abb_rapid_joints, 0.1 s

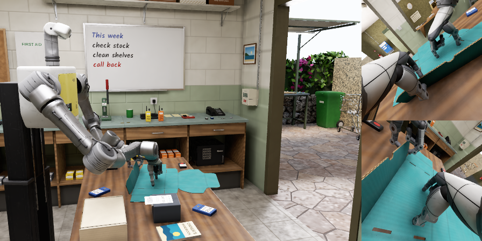R joints 42 19 -72 92 46 -48 -6, 513 109 17, 5 0 -100, 14 99 1, 57, tips 10 0 133, 16 100 135, 7 47 80, -11 44 71. L joints -6 50 -58 124 -36 -62 86, 400 236 48, 27 1 -96, -96 -3 -27, 11, tips 16 -28 122, 19 -64 124, 7 -48 70, -11 -45 64. Torso joints 867. Base. Camera 690 -1428 619, -2 98 -17, 100 2 0
T_ROB_R: MoveAbsJ [41.7,18.7,-71.8,92.4,45.8,-48.3,-6.0], vmax, fine, tool0;
T_ROB_R: g_MoveTo 57.0;
T_ROB_R: Set_thumb [10.4,0.3,133.5];
T_ROB_R: Set_index [16.3,99.9,135.5];
T_ROB_R: Set_middle [6.6,47.2,80.0];
T_ROB_R: Set_ring [-11.2,43.6,71.1];
T_ROB_L: MoveAbsJ [-5.9,50.3,-58.5,123.7,-35.6,-61.9,85.8], vmax, fine, tool0;
T_ROB_L: g_MoveTo 11.3;
T_ROB_L: Set_thumb [16.0,-28.2,121.9];
T_ROB_L: Set_index [18.7,-63.6,123.6];
T_ROB_L: Set_middle [7.0,-47.9,70.4];
T_ROB_L: Set_ring [-10.8,-45.3,63.9];
Set_torso [866.5];
Set_base [0.0,0.0,0.0];

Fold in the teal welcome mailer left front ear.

T_ROB_R: MoveAbsJ [41.1,18.2,-72.4,90.1,46.6,-46.6,-7.6], vmax, fine, tool0;
T_ROB_R: g_MoveTo 41.8;
T_ROB_R: Set_thumb [11.4,8.3,135.5];
T_ROB_R: Set_index [17.3,105.7,135.2];
T_ROB_R: Set_middle [6.6,47.2,80.2];
T_ROB_R: Set_ring [-11.2,43.6,71.2];
T_ROB_L: MoveAbsJ [-9.2,54.6,-55.0,122.4,-38.2,-57.3,90.9], vmax, fine, tool0;
T_ROB_L: g_MoveTo 26.1;
T_ROB_L: Set_thumb [14.0,-18.2,122.9];
T_ROB_L: Set_index [16.7,-77.6,123.6];
T_ROB_L: Set_middle [6.9,-46.9,78.4];
T_ROB_L: Set_ring [-10.8,-44.3,69.9];
Set_torso [864.9];
Set_base [0.1,0.0,0.0];
